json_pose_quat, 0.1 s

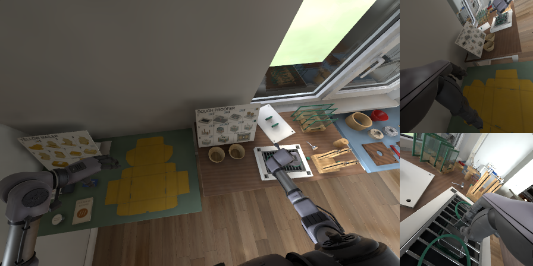R 285 -628 945, 1 -13 -99, -18 -98 13, 4, tips 15 37 124, 21 56 126, 5 56 125, -12 43 56, -28 40 51. L 435 339 1214, 0 0 -100, -50 87 0, 96, tips 15 12 123, 26 -105 124, 5 -106 125, -16 -106 122, -40 -102 103. Base. Head -17 63. Camera 220 -19 1802, 43 -13 -89, -30 -95 0
{"right": {"position": [0.285, -0.628, 0.945], "rotation": [0.064, 0.994, -0.088, 0.008], "gripper": 0.004, "thumb": [0.015, 0.037, 0.124], "index": [0.021, 0.056, 0.126], "middle": [0.005, 0.056, 0.125], "ring": [-0.012, 0.043, 0.056], "little": [-0.028, 0.040, 0.051]}, "left": {"position": [0.435, 0.339, 1.214], "rotation": [0.000, -0.258, 0.966, -0.001], "gripper": 0.096, "thumb": [0.015, 0.012, 0.123], "index": [0.026, -0.105, 0.124], "middle": [0.005, -0.106, 0.125], "ring": [-0.016, -0.106, 0.122], "little": [-0.040, -0.102, 0.103]}, "base": [0.000, 0.000, 0.000], "head": [-0.301, 1.100]}

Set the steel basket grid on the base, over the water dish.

{"right": {"position": [0.285, -0.628, 0.970], "rotation": [0.065, 0.994, -0.084, 0.009], "gripper": 0.013, "thumb": [0.015, 0.031, 0.124], "index": [0.022, 0.063, 0.125], "middle": [0.005, 0.062, 0.125], "ring": [-0.012, 0.042, 0.058], "little": [-0.028, 0.039, 0.053]}, "head": [-0.298, 1.100]}
